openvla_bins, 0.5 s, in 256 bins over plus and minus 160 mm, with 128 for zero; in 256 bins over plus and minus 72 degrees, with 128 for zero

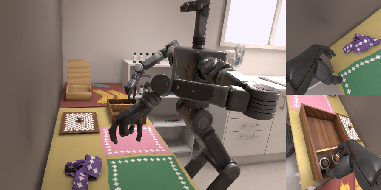R -83 21 1683, -8 96 28, -51 20 -84, 30, tips 15 16 125, 15 77 125, 7 45 63, -10 43 56, -22 41 51. L -55 151 804, -8 96 27, 96 0 27, 67, tips 15 -6 125, 24 -87 126, 7 -88 126, -10 -40 66, -21 -39 59. Base. Camera 587, 7 -96 -28

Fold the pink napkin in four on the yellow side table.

129 115 124 128 128 128 81 128 128 128 128 129 128 128 127 136 128 127 132 128 127 133 128 128 128 128 128 128 179 128 128 128 128 128 128 128 128 128 128 128 128 128 128 128 128 128 128
